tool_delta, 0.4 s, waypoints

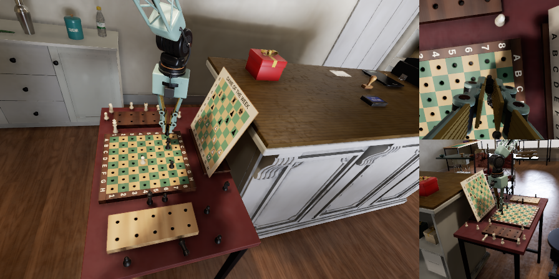R -69 550 678, 0 100 0, 100 0 2, 12. Base. Camera 662, 12 65 75, 98 -19 0

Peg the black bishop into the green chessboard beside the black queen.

R500500547499500500496
